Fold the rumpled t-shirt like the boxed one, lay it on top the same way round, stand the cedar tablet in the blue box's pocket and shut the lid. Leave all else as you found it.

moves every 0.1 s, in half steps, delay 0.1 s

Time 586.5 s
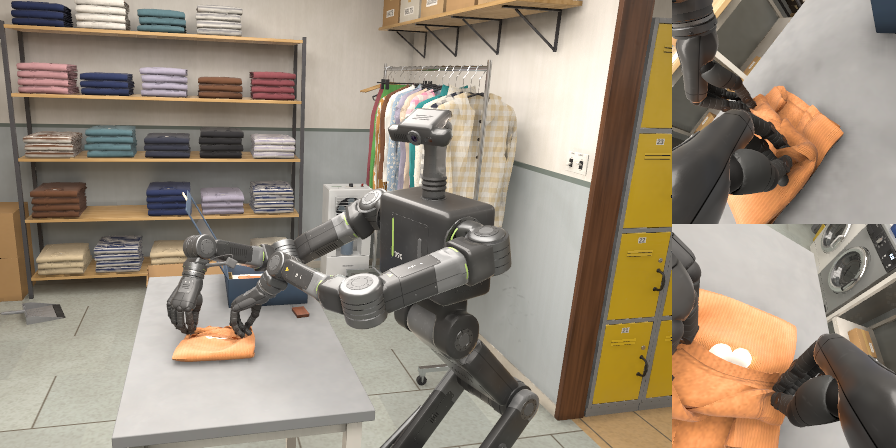C514 R406663593503600509477510403000t515541624i518553626m504550627r487547622l472549610e463633663 L443664596500600500599500485000t517444620i521430625m505460621r487447622l472445609e517611530

Re480456530
Re481454528
R502498499e483456527
Re484456523
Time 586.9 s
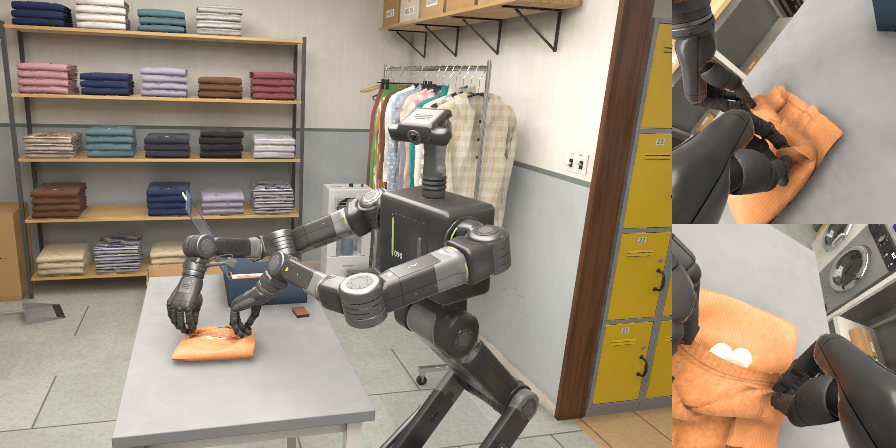C514 R406663593502599510477511403000t515541624i518553626m504550627r487547622l472549610e459625668 L443664596500600500599500485000t517444620i521430625m505460621r487447622l472445609e517611530

Re485454519
Re485454517
Re488454514
Re489454512
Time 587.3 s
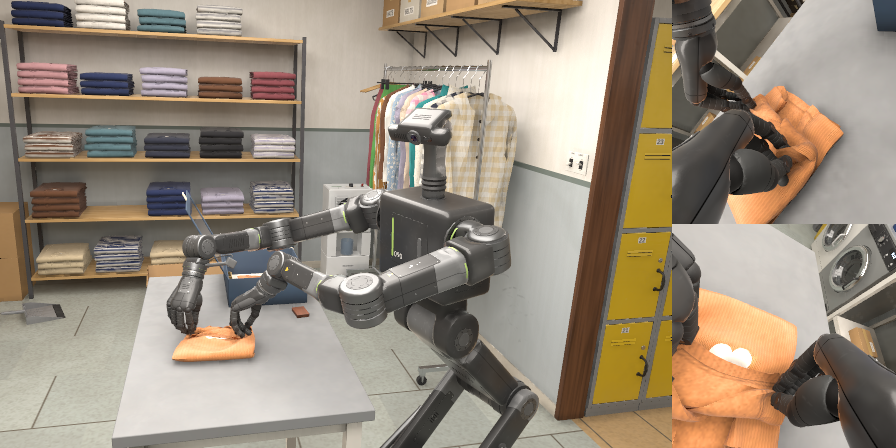C514 R406663593502599510477511403000t515541624i518553626m504550627r487547622l472549610e456616672 L443664596500600500599500485000t517444620i521430625m505460621r487447622l472445609e517611530

Re490456508
hold
R502498500
hold
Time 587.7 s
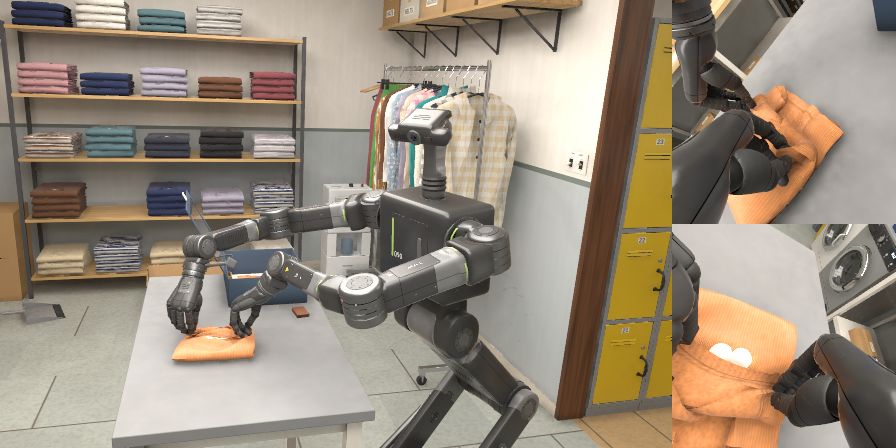C514 R406663593502599510477510403000t515541624i518553626m504550627r487547622l472549610e454608674 L443664596500600500599500485000t517444620i521430625m505460621r487447622l472445609e517611530

hold
hold
L502496499t500492495i500512497m500497501r500498500l500498500
L502494499t499508501i500507498m499489502r500491500l500493500
Lt498526504i500502500m499477505r501488500l499487500
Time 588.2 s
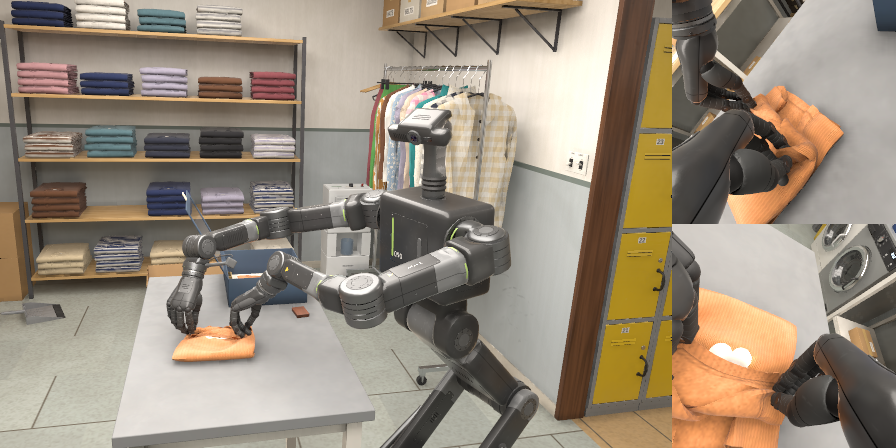C514 R406663593502599510477510403000t515541624i518553626m504550627r487547622l472549610e454609674 L443664596500600500599500485000t517444620i521430625m505459621r487446622l472444609e517611530

L502494500t498531504i500499500m499476504r501485500l499486500
L502494500t498532503m500480502l500489500
L502492500t499515501i500498500m500481500r500494500l501494500
L504492499t500504501m500484500
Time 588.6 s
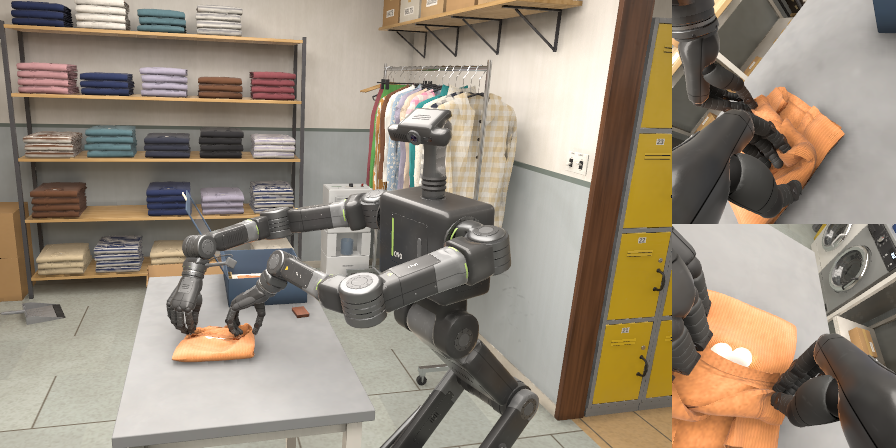C514 R406663593502599510477510403000t515541624i518553626m504550627r487547622l472549610e454609674 L443663596500600500599500485030t515477624i521428625m504435624r488430622l472429610e517611530

Lt500499500m500488500
L502494499t500498500i499501500
L502494500e498490501
L502494500i499501500m500501501
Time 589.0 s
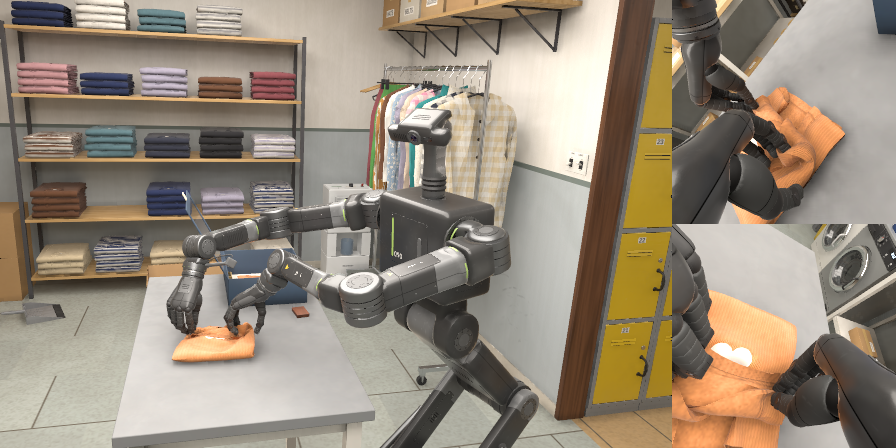C514 R406663593502599510477510403000t515541624i518553626m504550627r487547622l472549610e454609674 L443662596500600500599500485038t515478624i521428626m504421624r488429622l472427610e517611529

Lm500503501
Li500502500m500504501
Lm500504501
Lm500504500
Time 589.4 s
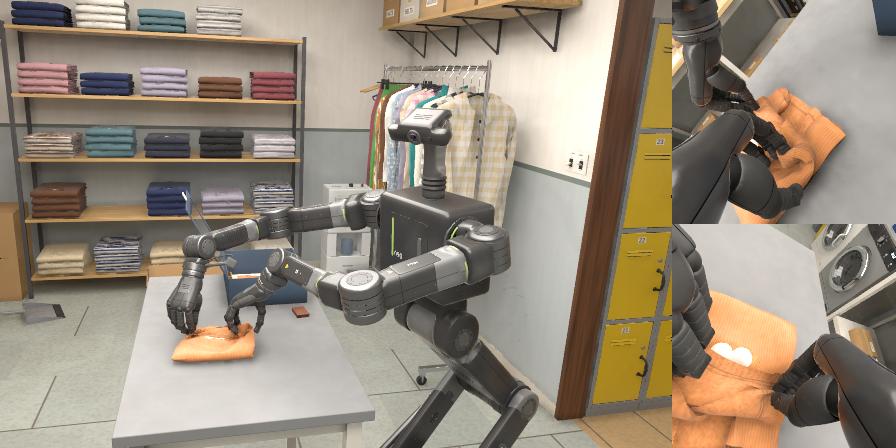C514 R406663593502599510477510403000t515541624i518553626m504550627r487547622l472549610e454608674 L443662596500600500599500485035t515477624i521430625m504424625r488429622l472427610e517609529

Lm500504500
L502496499m500504500
L502484499i500499500m500503500
L502470499m500502499
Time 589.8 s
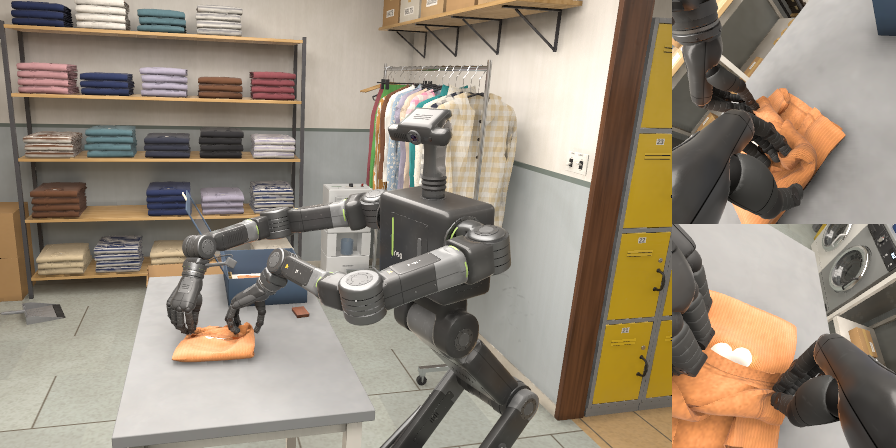C514 R406663593502599510477510403000t515541624i518553626m504550627r487547622l472549610e454608674 L443662596500600500599500485033t515477624i521430625m504428626r488429622l472427610e517609529

L502460499
L502460499i501499500
L502466499
L501478496
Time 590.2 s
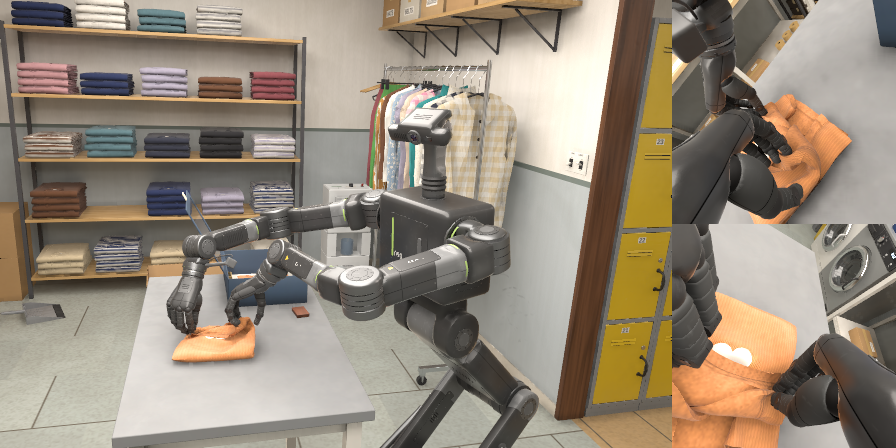C514 R406663593502599510477510403000t515541624i518553626m504550627r487547622l472549610e454608674 L443655596500600500599500485033t515477624i521429625m504430625r488429622l472427610e516606529

L497488489
L489494477500498500500i499500500m500499500
L482498463502496500500
L477500453
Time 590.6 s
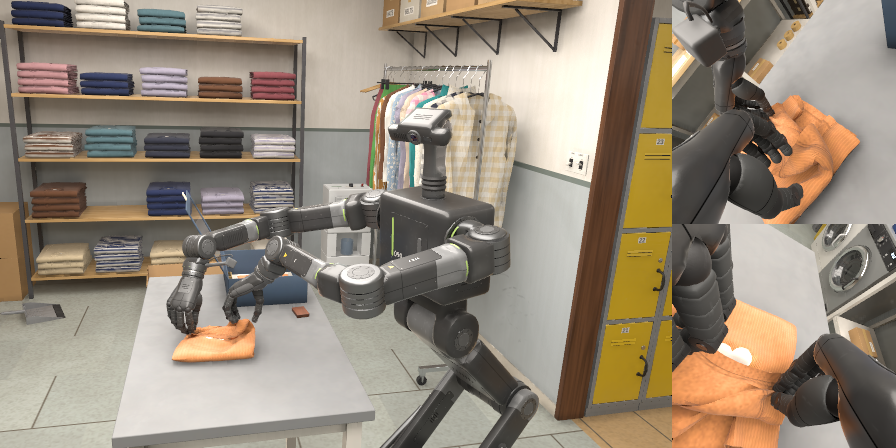C514 R406663593502599510477510403000t515541624i518553626m504550627r487547622l472549610e454608674 L442653593500600500599500485033t515477624i521429625m504429625r488429622l472427610e516605528

L474502446500496500500
L473502444
L477502451500498502500e505496487
L481504458500498502500e505496489
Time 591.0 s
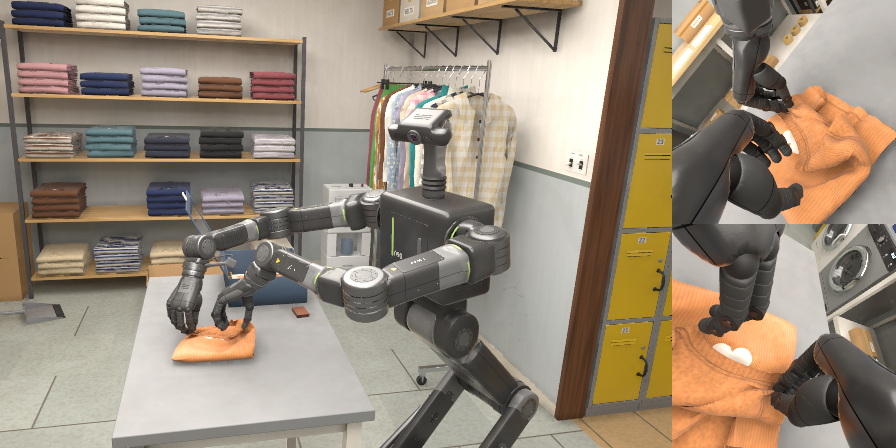C514 R406663593502599510477510403000t515541624i518553626m504550627r487547622l472549610e454608674 L436654583501600500599499487033t515477624i521429625m504429625r488429622l472427610e518605525

L487504470500496502500
L494508484500496500500
L499516496500494500500
L502526499500494500500
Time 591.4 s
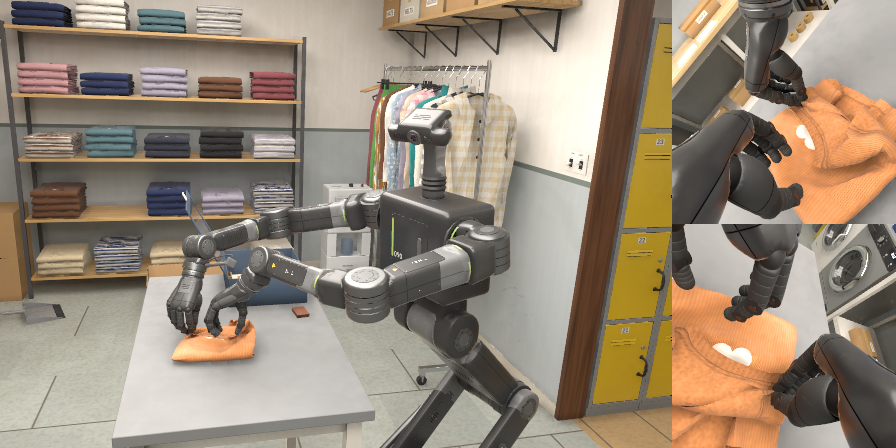C514 R406663593502599510477510403000t515541624i518553626m504550627r487547622l472549610e454609674 L433655578500600500599500490033t515477624i521429625m504429625r488429622l472427610e518605524

L504532501500494500500
L502532499502494500500
L502522500
hold
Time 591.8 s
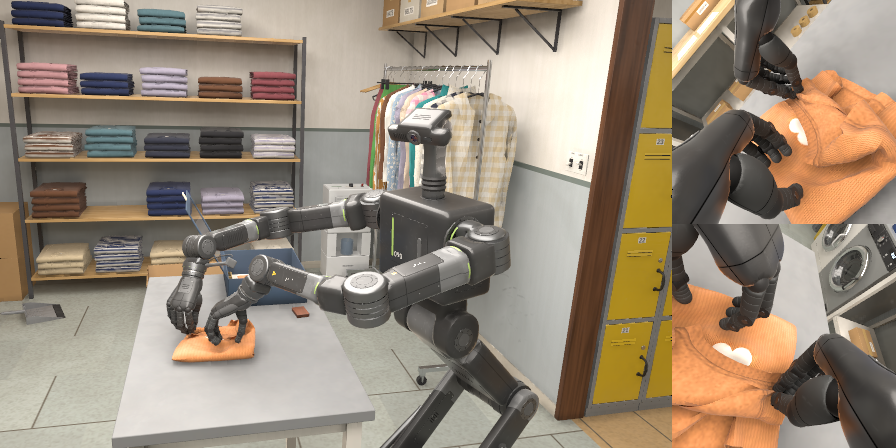C514 R406663593502599510477510403000t515541624i518553626m504550627r487547622l472549610e454609674 L433661578500600500600500494033t515477624i521429625m504429625r488429622l472427610e519609525

hold
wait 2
L503500497
L502504492498500500500
L500508490
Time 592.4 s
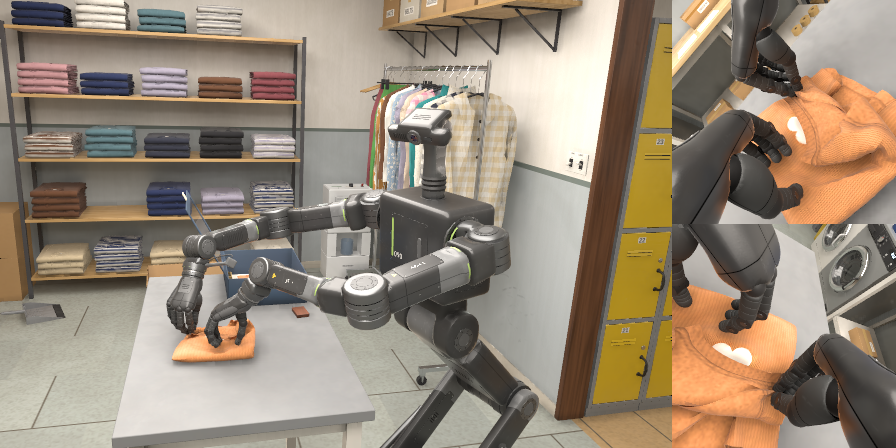C514 R406663593502599510477510403000t515541624i518553626m504550627r487547622l472549610e454609674 L433663578500600501600500494033t515477624i521429625m504429625r488429622l472427610e519609525

L500508492
L501508496500500502500
L503508497
L502510499
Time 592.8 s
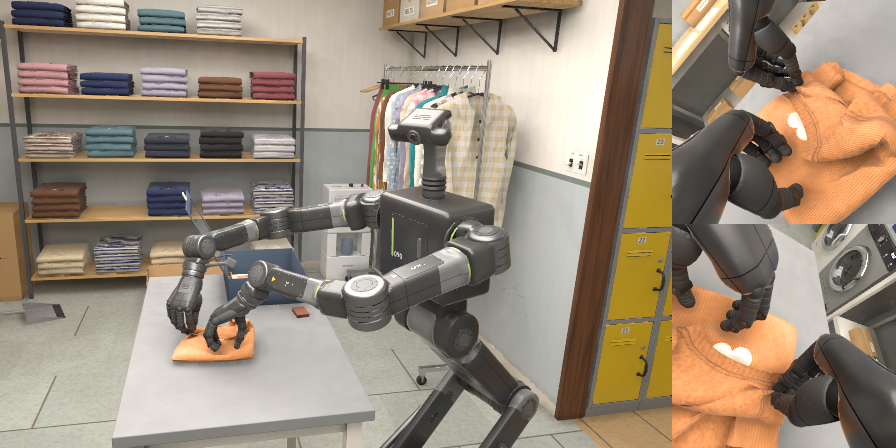C514 R406663593502599510477510403000t515541624i518553626m504550627r487547622l472549610e454609674 L433665577500600500600500494033t515477624i521429625m504429625r488429622l472427610e519610525

L502510499
L502512500
L504512499
L504508499
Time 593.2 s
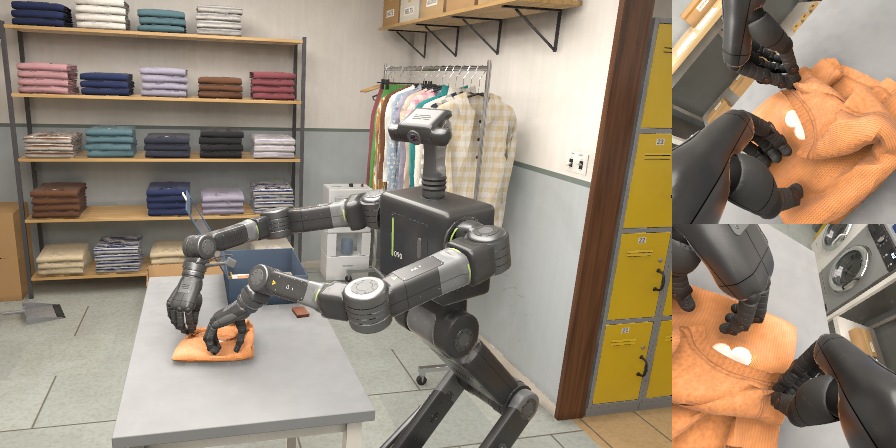C514 R406663593502599510477510403000t515541624i518553626m504550627r487547622l472549610e454609674 L433667577500600500600500494033t515477624i521429625m504429625r488429622l472427610e519612525

L502504499
L502498499
Lt500501500
Li501500500
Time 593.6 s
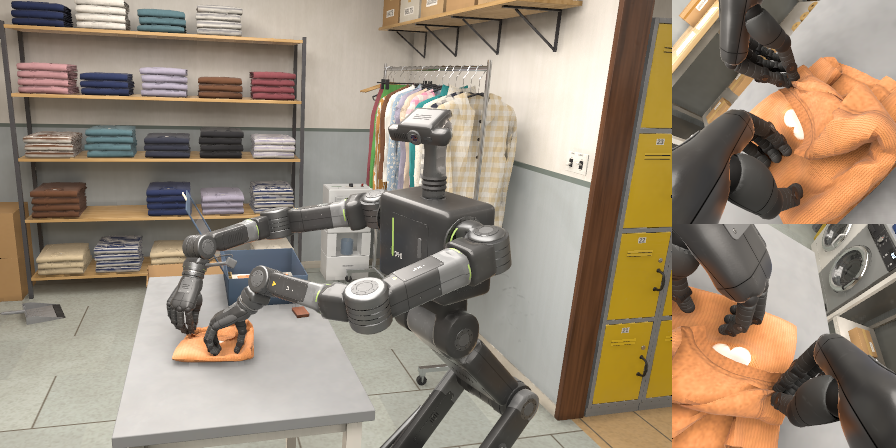C514 R406663593502599510477510403000t515541624i518553626m504550627r487547622l472549610e454609674 L433667577500600500600500494033t515477624i521429625m504429625r488429622l472427610e519612525

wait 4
Li499500500
R502496500 Lt500501501
R501494504
R500492508500502500500
R501492511
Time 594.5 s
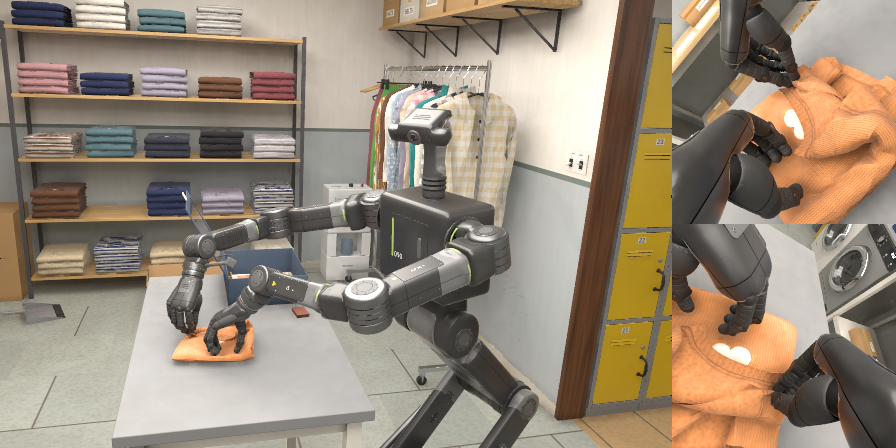C514 R406663594502599510477510403000t515541624i518553626m504550627r487547622l472549610e454608674 L433667577500600500600500494033t515477625i521429625m504429625r488429622l472427610e519612525

R501492511502504500500
R501492511
R500492510502504500500
R500492510 Lt500501500
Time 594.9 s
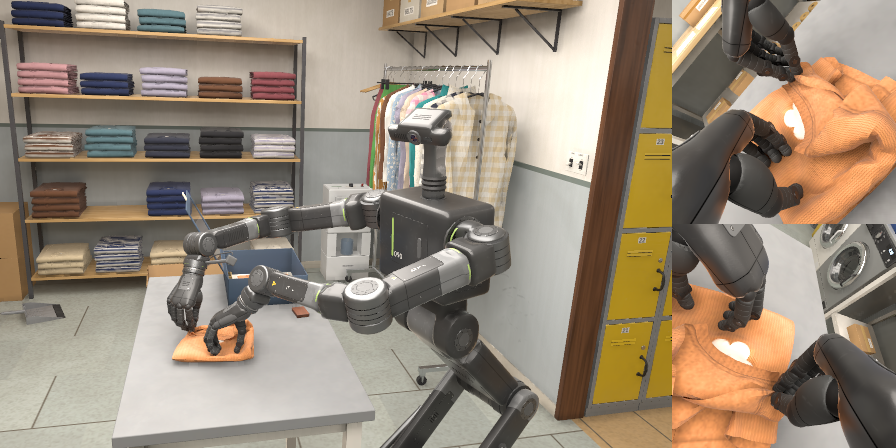C514 R405662596503599511475511404000t515541624i518553626m504550627r487547622l472549610e455608676 L433667577500600500600500494033t515477625i521429625m504429625r488429622l472427610e519612525

R500492510500504500500
R501494513
R501494513500504500500 Lt501501499
R501496513
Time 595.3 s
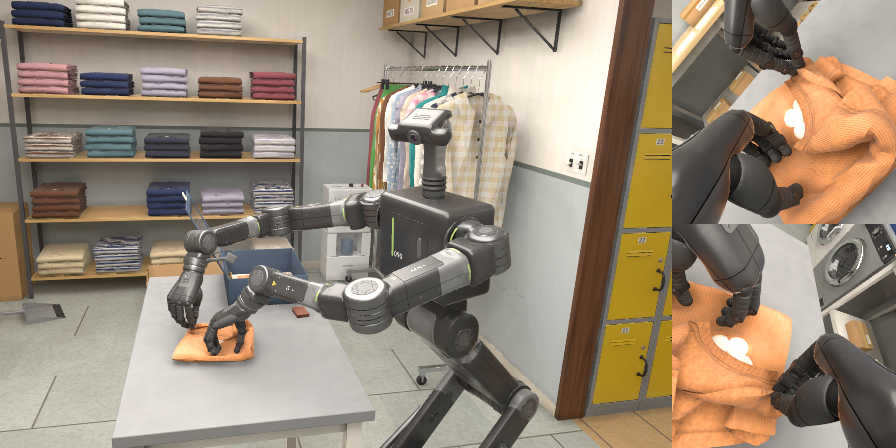C514 R405661598503599511473511404000t515541624i518553626m504550627r487547622l472549610e455607678 L433667577500600500600500494033t515477625i521429625m504429625r488429622l472427610e519612525

R499496512502504499500
R499498512 Lt500501500
R499496512 Lt500502501
R501498513500502500500 Lt500496500i500503499m500501500r500505500l500505500
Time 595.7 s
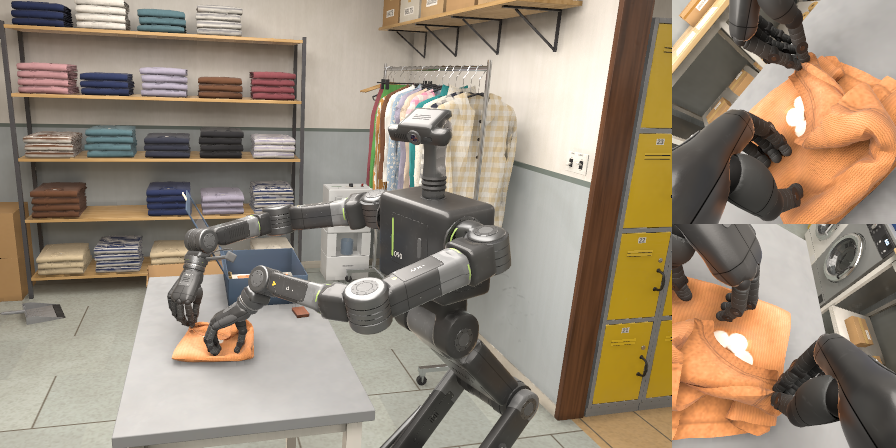C514 R405661600504599512471512405000t515541624i518553626m504550627r487547622l472549610e455607679 L433667577500600500600500494034t515477624i521429625m504429625r488429622l472427610e519612525

R501498513500504500500 Lt501489498i500507498m500503499
R501498513502504500500 Lt501486497i500508498m500504499r500505500
R499498512 Lt501491498i500505499l500502500
R499498512502502500500 Lt500499500i500501500m500501500r500502500l500502500
